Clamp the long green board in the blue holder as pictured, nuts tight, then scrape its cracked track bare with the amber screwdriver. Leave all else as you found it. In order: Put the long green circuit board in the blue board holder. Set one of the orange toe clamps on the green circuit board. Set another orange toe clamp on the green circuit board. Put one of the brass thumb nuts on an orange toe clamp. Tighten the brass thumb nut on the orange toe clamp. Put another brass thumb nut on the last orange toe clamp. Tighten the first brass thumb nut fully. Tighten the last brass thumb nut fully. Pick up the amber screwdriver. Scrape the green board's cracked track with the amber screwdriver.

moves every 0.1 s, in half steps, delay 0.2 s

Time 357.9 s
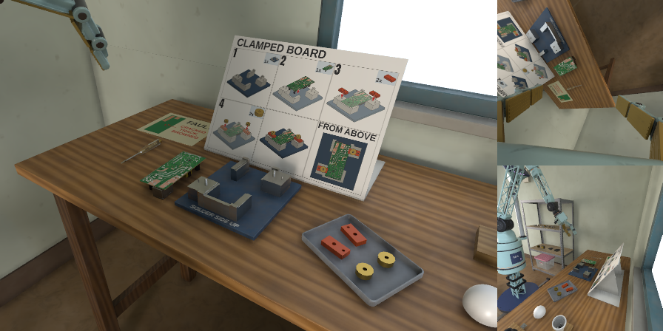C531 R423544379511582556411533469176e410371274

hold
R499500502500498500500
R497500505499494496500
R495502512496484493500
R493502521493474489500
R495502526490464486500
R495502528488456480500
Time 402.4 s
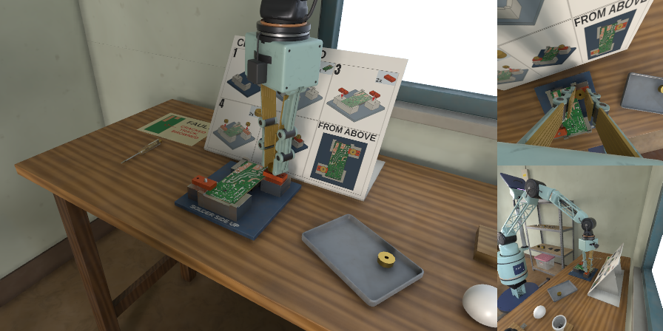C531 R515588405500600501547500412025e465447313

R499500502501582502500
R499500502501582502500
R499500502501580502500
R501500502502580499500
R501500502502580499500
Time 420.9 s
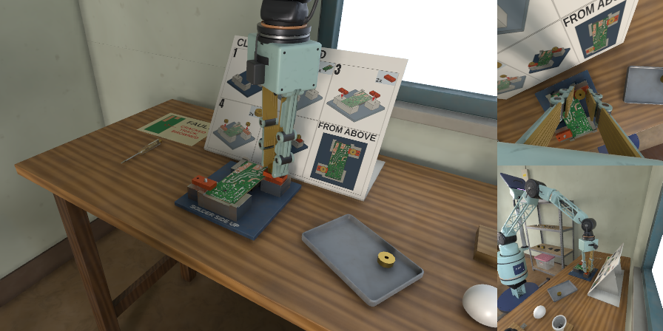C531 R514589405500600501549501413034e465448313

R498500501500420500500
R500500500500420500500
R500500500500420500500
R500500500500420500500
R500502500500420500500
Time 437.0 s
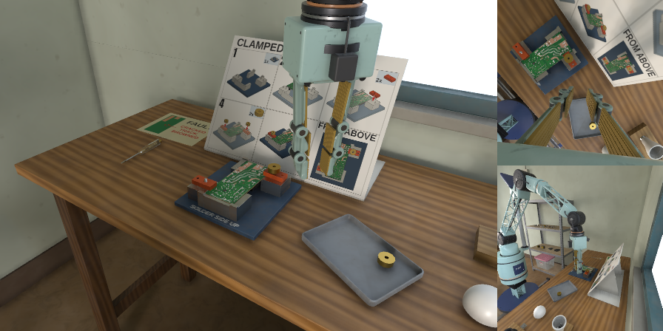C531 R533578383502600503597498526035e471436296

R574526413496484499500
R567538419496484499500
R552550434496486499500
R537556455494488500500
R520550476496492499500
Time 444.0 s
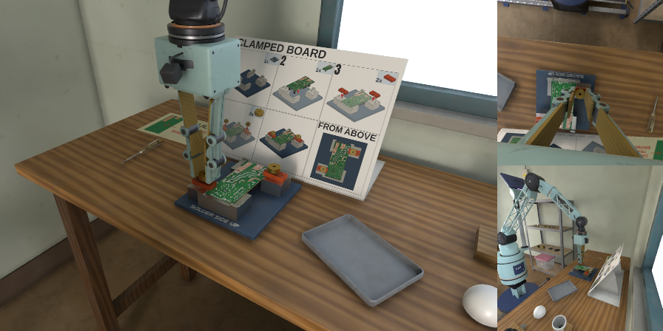C531 R480588396500600500420500560026e445433307

R500500500502578499500
R500500500500578500500
R500500500498580501500
R500500500500580500500
R500500500500580500500
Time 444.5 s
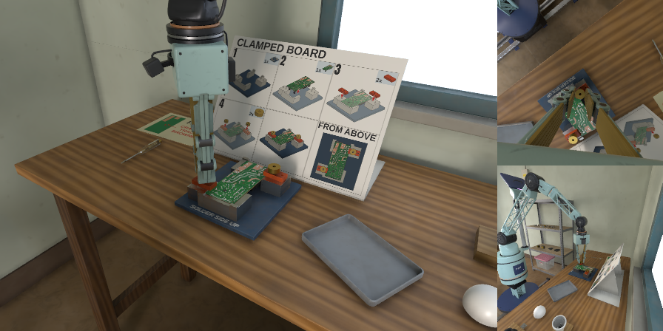C531 R480588396501600500483500599026e445433307

R500500500500580500500
R500500500500580500500
R500500500500580500500
R500500500500582500500
R500500500502580499500
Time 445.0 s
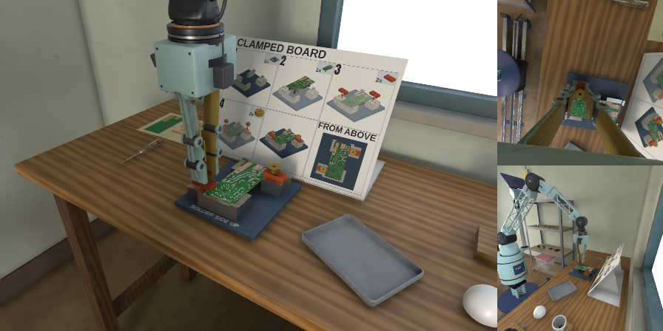C531 R480588396501600500556500583026e445433307

R500500500500580500500
R500500500500580500500
R500500500500580500500
R500500500500580500500
R500500500500580500500
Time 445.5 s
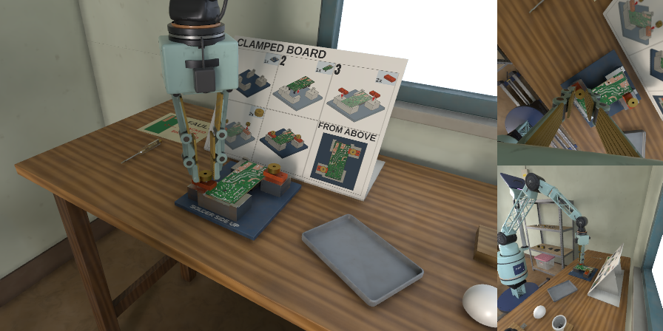C531 R480588396500600499598500520026e445433308

R500500500500580500500
R500500500500580500500
R498500501500580500500
R498500501500580500500
R500500500500580500500
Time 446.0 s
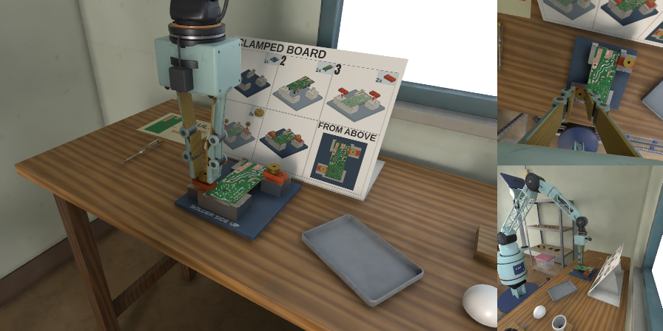C531 R480588396500600499585500447026e445434308

R500500500500580500500
R498500501500580500500
R498500501500580500500
R498500501500580500500
R498500501500580500500
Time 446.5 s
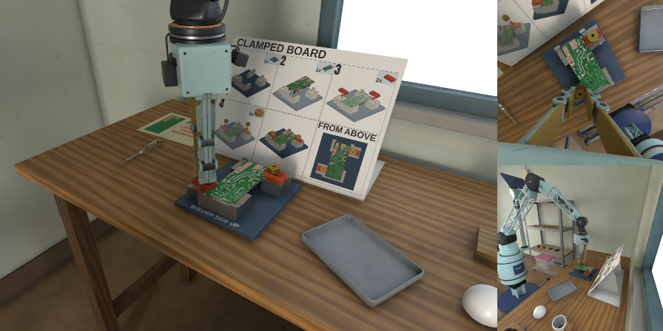C531 R480588396500600499524499403026e445434308

R498500501500580500500
R498500501500580500500
R498500501500580500500
R498500501500580500500
R498500501502580501500
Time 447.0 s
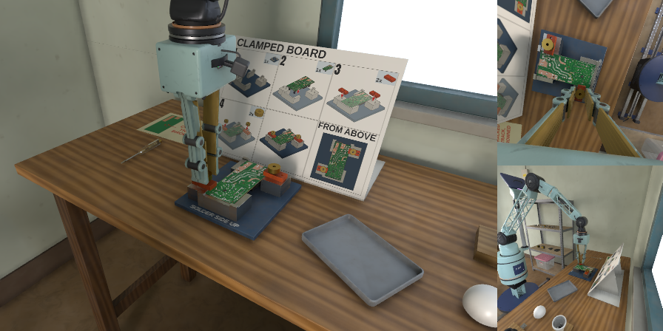C531 R480588396500600499449500414026e445434308

R498500501502580501500
R498500501500580500500
R498500501498580501500
R498500501500580500500
R498500501502568501500
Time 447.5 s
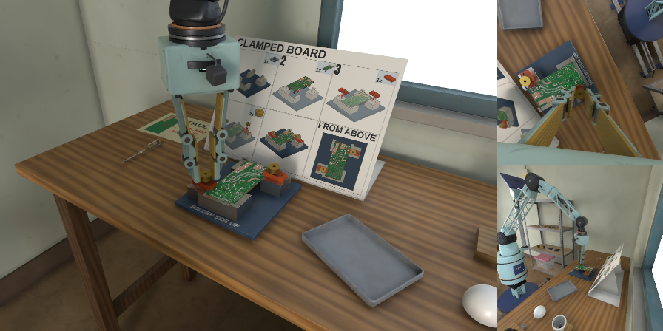C531 R480588396500600500404500473026e445433307

R498500501500536500500
hold
R498500501500500500500
hold
hold
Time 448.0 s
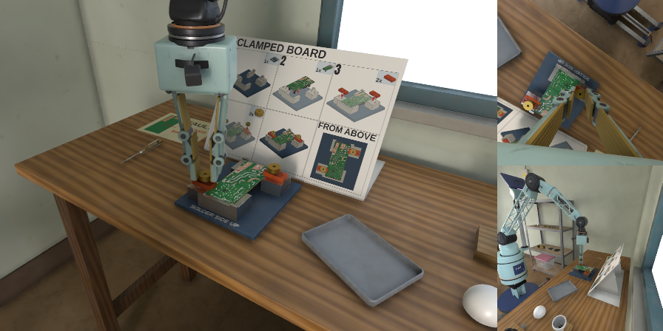C531 R480588396500600499401500513026e445433308

R500500500498498501500
hold
hold
hold
R500500500500502500510
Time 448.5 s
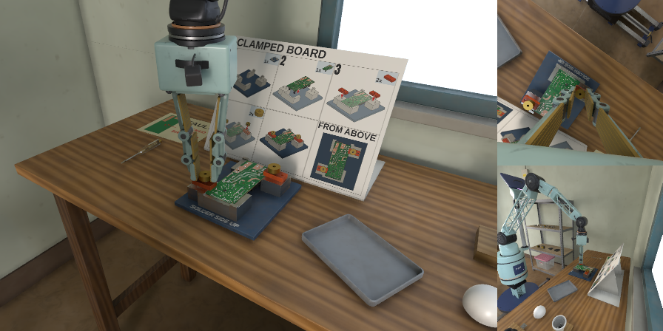C531 R480588396500600500401500512026e445433308

hold
R500500500500500500500
hold
R500496500
R502478501
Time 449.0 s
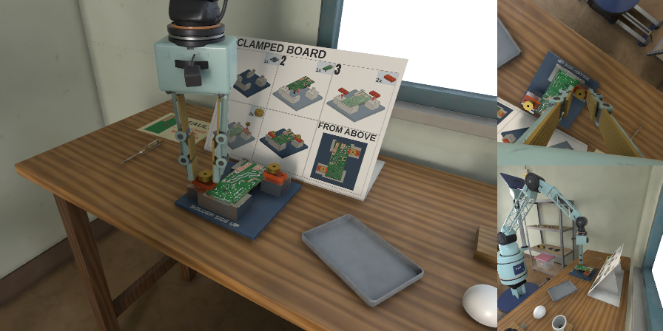C531 R480588396500600500401500513036e445433307

R514460505502502499500
R546456510502504499500
R580466520502506501500
R602482526502508501500
R613494525502510499500
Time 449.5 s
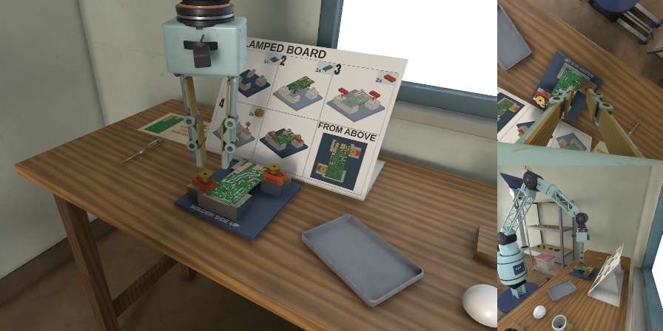C531 R486580398501600501401501515036e446431305

R606510525500510500500
R589522521499508498500
R558532515499504498500
R527532507
R509522502
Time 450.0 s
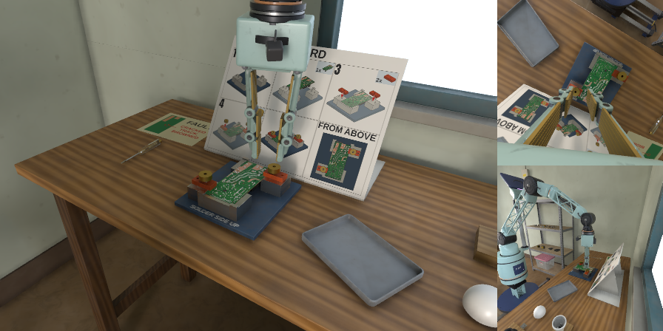C531 R512581404499600501403499523036e462443310

hold
R500500500499500498500
hold
hold
hold
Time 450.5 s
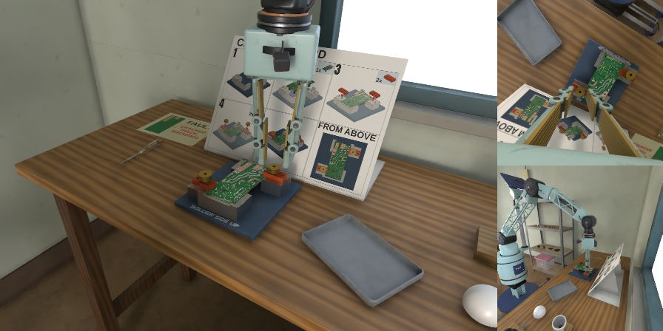C531 R514585405499600500403499523036e464446312

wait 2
R500502500
R500516500
R500528500499500498477
R500524500
hold
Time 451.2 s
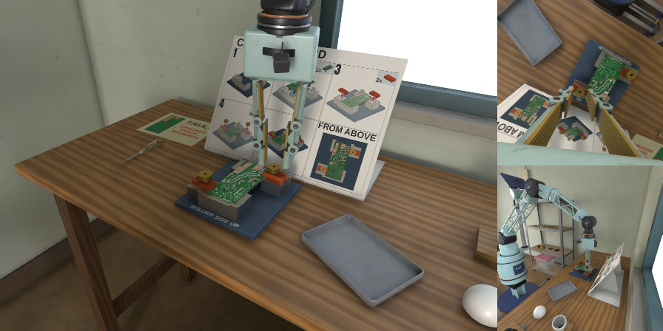C531 R514586405500600500403500523036e465447313

hold
hold
R500498500500490500500
R500498500500476500500
R500498500500462500500
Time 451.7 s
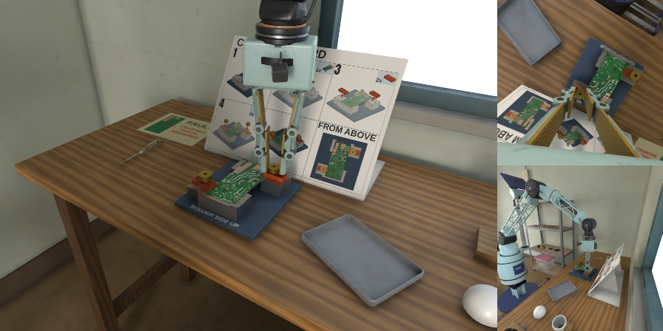C531 R514589405500600500403500523025e465448313

R500498500500452500500
R500498500500438500500
R500498500500426500500
R502498499500422500500
R502498499500420500500
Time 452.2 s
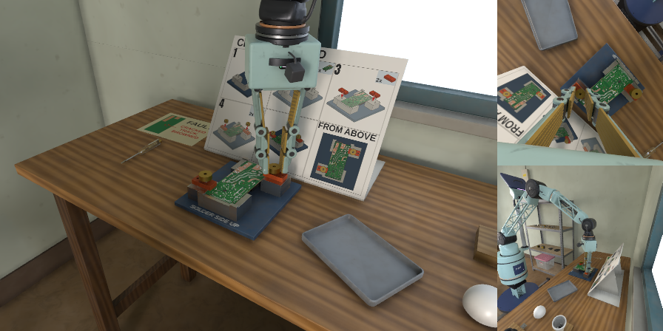C531 R514589405500600500401500483025e465448313

R502498499500422500500
R500498500500422500500
R502498499500420500500
R502498499500420500500
R502498499500420500500
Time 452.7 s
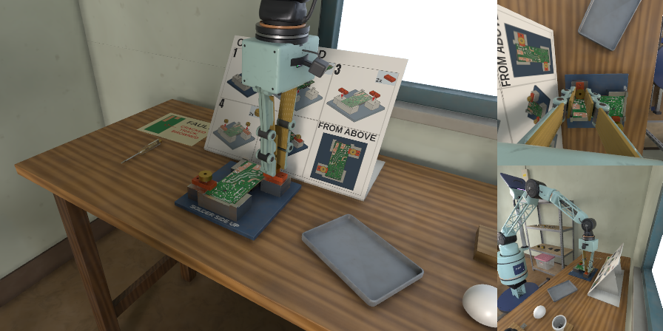C531 R514589405500600500440500420025e465448313

R502498499500422500500
R502498499500422500500
R502498499500422500500
R502498501500422500500
R502498501500420500500
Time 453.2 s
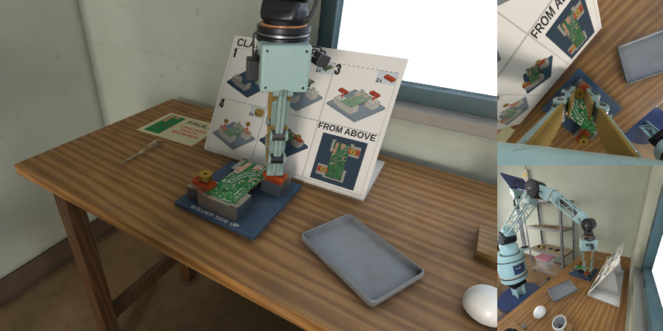C531 R514589404499600500511500401025e465448313

R502498501502420499500
R502498501501420498500
R501498502502420499500
R501498502500422500500
R501498502500422500500
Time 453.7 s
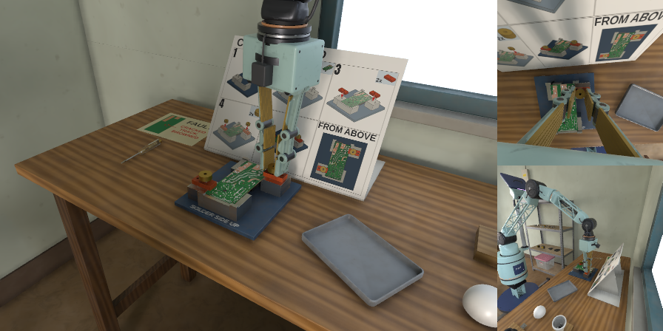C531 R514589404499600500577500436025e465448314

R501498502502422499500
R501498502502420499500
R501498502500434500500
R501498502500466500500
hold
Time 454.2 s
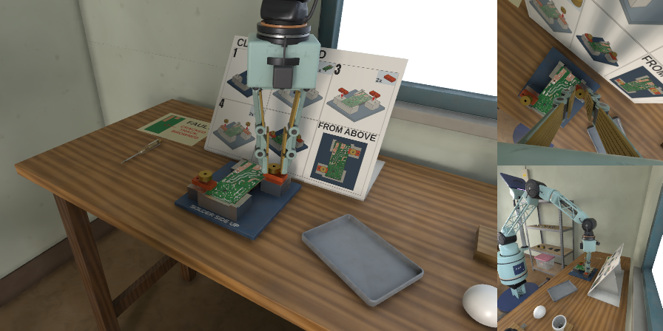C531 R514589404500600500600500506025e465448314

hold
R501498502500534500507
R501498502500568500500
R501498502502582499500
R501498502502584499500
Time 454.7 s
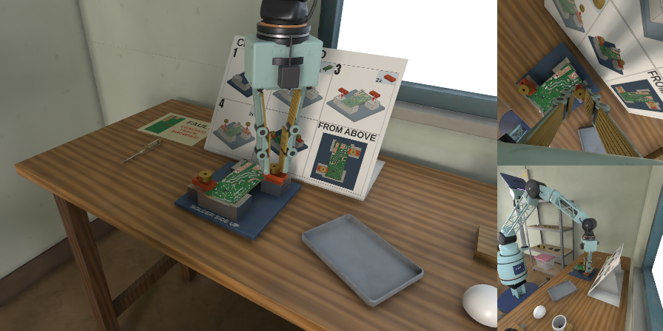C531 R514589404500600499599500512025e465448314

R500500500500584500500
R500500500500582500500
R500500500500580500500
R500500500500580500500
R500500500500582500500
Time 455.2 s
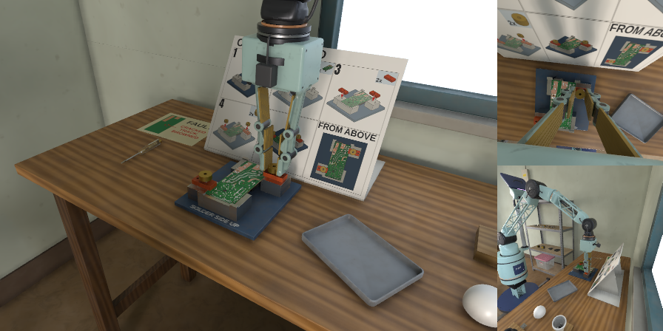C531 R514589404499600500579500439026e465448314

R500500500500582500500
R500500500500580500500
R500500500500580500500
R500500500500580500500
R500500500500580500500
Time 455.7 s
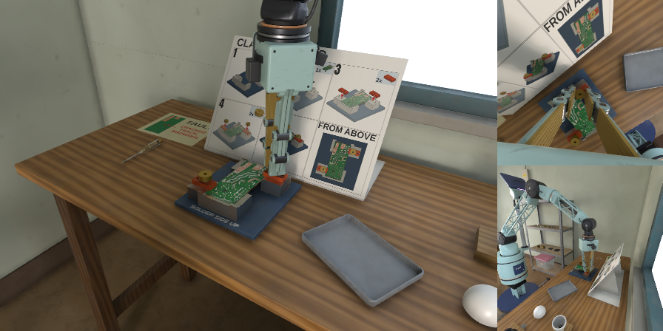C531 R514589404500600500513500401026e465448313

R500500500500582500500
R500500500500580500500
R500500500500580500500
R500500500500580500500
R500500500500580500500
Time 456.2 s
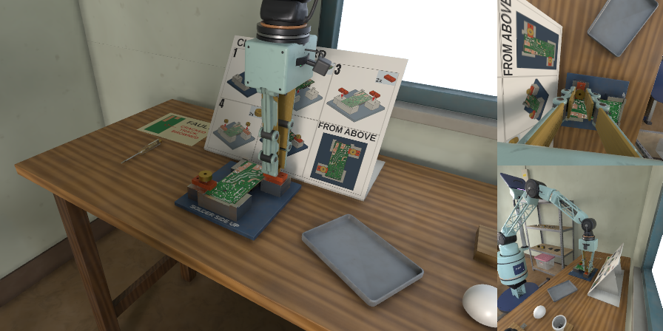C531 R514589404500600500440500420025e465448313

R500500500500580500500
R501500502500580500500
R501500502500582500500
R501500502500580500510
R500500500500538500508
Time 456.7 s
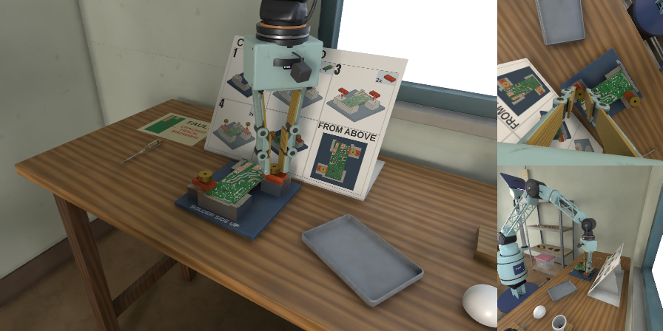C531 R514589404500600500401500484025e465448313

R500500500502472499500
R500500500502430499500
R500498500500418500500
R501500502500418500500
R500500500500418500500
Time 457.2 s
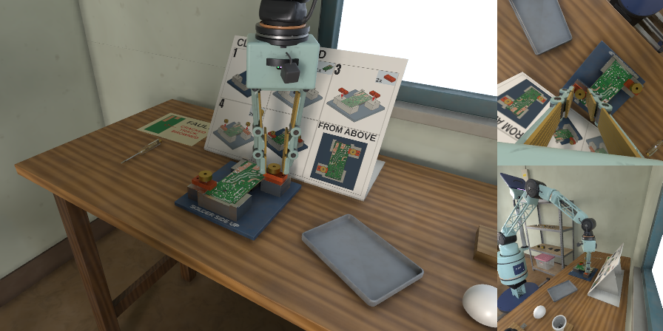C531 R514589404500600501400500493034e465447313

R500500500500418500500
R500500500500420500500
R500500500500420500500
R500500500500420500500
R500500500500420500500
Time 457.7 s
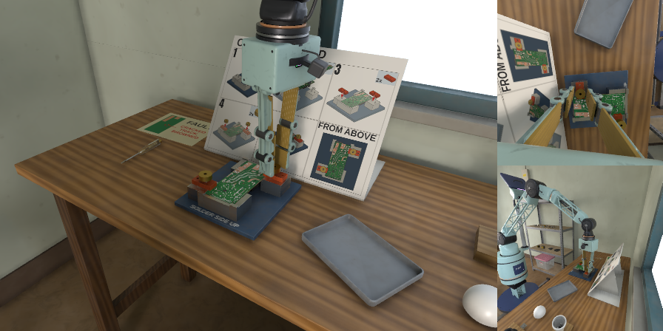C531 R514589405500600501434500425034e465447313

R500500500500418500500
R500500500500420500500
R500500500500420500500
R500500500500420500500
R500500500500420500500
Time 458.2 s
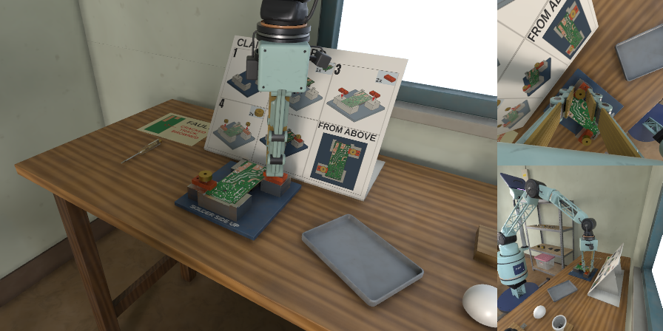C531 R514589405500600501506501400034e465448313

R500500500500420500500
R500502500500420500500
R500500500500420500500
R500500500500420500500
R500500500500420500500
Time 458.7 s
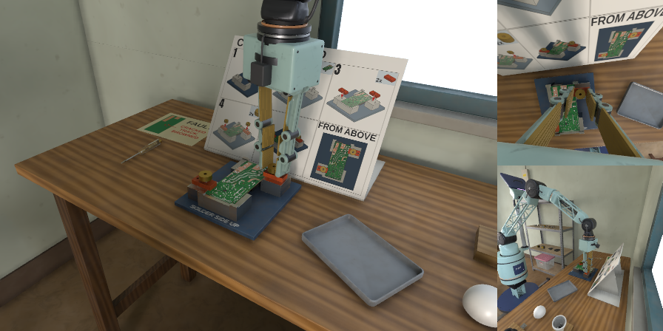C531 R514589405499600500574501432034e465448313

R500500500499420498500
R500500500499420498500
R500498500500420500500
R502500499500420500500
R500500500500420500500
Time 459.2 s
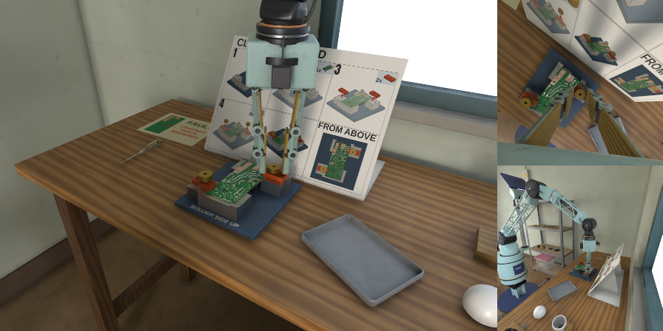C531 R514589405500600500600500503034e465448314

R500500500500420500500
R500502500500420500500
R500500500500418500500
R500500500500420500500
R500500500500420500500
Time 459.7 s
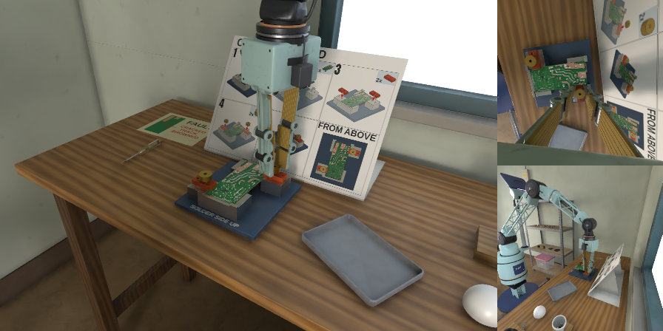C531 R514589404500600500570500572034e465448314

R500500500500420500500
R500500500500420500500
R500500500500420500500
R500500500500420500479
R500500500500420500500
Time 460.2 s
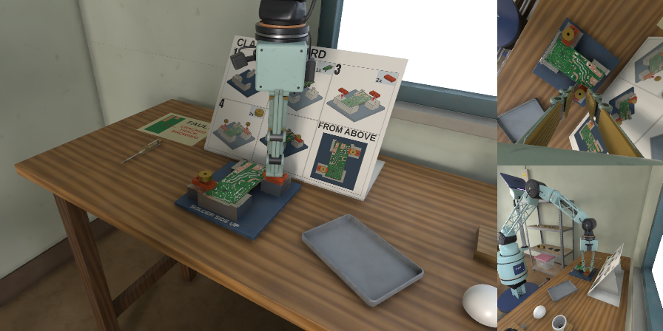C531 R514589405501600500500500600034e465448314

R499500498500420500500
R499500498500424500500
R500500500500452500500
R500500500500482500500
hold
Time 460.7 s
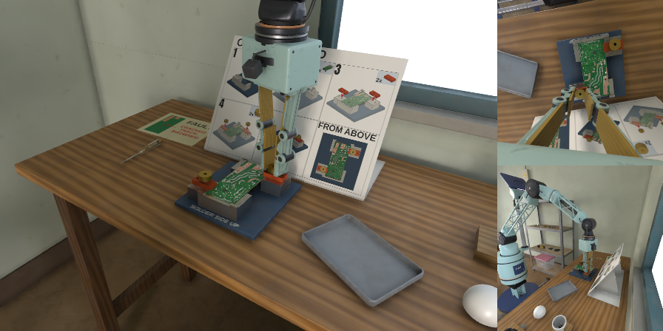C531 R514589404501600500431500572026e464448313

hold
R500500500500536500500
R500500500500570500500
R500500500500580500500
R500500500500580500500
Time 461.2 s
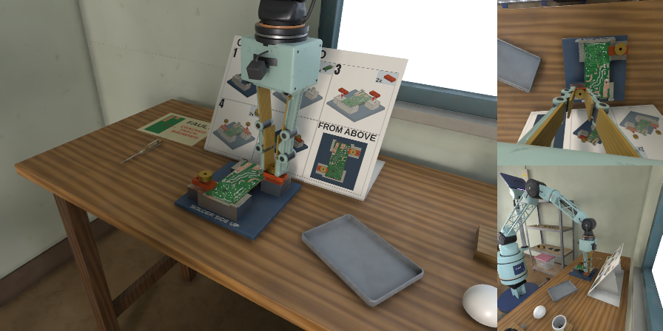C531 R514589404501600500433500574025e464448313

R500500500500580500500
R500500500500580500500
R500500500500580500500
R500500500500580500500
R500500500500580500500
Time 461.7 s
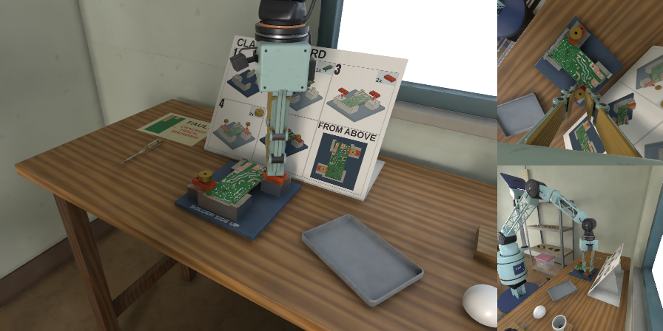C531 R514589404501600500503500600025e465448314

R500500500500580500500
R500500500500580500500
R500500500500582500500
R500500500500580500500
R500500500500580500500
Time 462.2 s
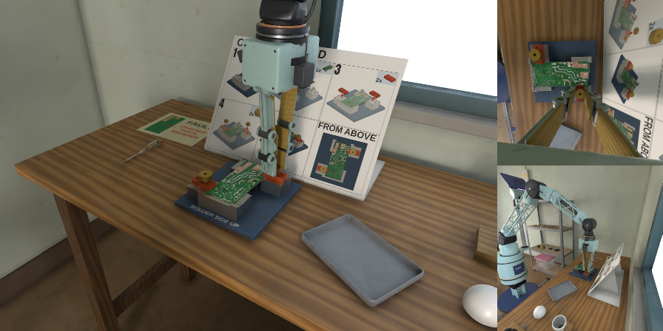C531 R514589404500600499572500570025e465448314

R500500500500582500500
R500500500500580500500
R500500500500580500500
R500500500500580500500
R500500500500580500500
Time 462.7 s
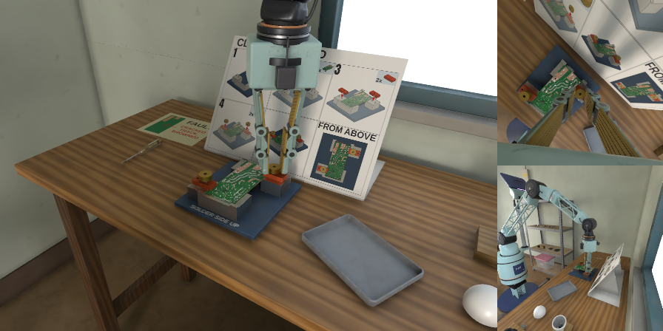C531 R514589404500600499600500500025e465448314

R501500502500580500500
R501500502500580500500
R501500502500580500500
R500500500500580500500
R500500500500580500500
